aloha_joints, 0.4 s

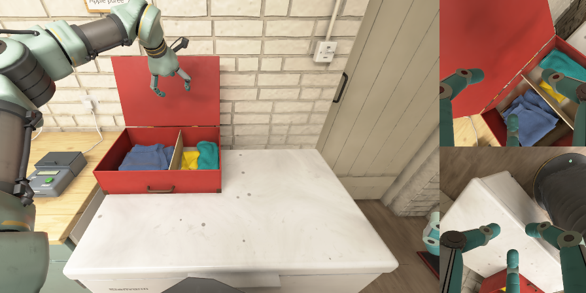R joints 138 58 -102 135 -93 107 93, 320 -238 279, 14 5 -99, -62 79 -4, 40, tips 0 -28 147, 24 14 146, -24 14 147. L joints 122 45 -110 69 -115 86 -91, 679 409 330, 56 12 -82, 5 -99 -11, 86, tips 0 51 147, 44 -25 147, -44 -25 147. Torso joints 347. Base. Head 20 36. Camera 108 30 547, 76 27 -59, 34 -94 0
[2.135, 0.786, -1.916, 1.205, -2.012, 1.501, -1.583, 0.60, 0.000, 0.051, 0.147, 0.044, -0.025, 0.147, -0.044, -0.025, 0.147, 2.411, 1.020, -1.781, 2.360, -1.626, 1.875, 1.618, 0.28, 0.000, -0.028, 0.147, 0.024, 0.014, 0.146, -0.024, 0.014, 0.147, 0.347, 0.000, 0.000, 0.000, 0.346, 0.629]

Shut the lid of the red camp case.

[2.172, 0.779, -1.933, 1.139, -2.093, 1.409, -1.686, 0.64, 0.000, 0.053, 0.147, 0.047, -0.027, 0.147, -0.046, -0.027, 0.147, 2.411, 1.020, -1.781, 2.360, -1.626, 1.875, 1.619, 0.28, 0.000, -0.027, 0.147, 0.024, 0.014, 0.146, -0.024, 0.014, 0.147, 0.347, 0.000, 0.000, 0.000, 0.346, 0.630]
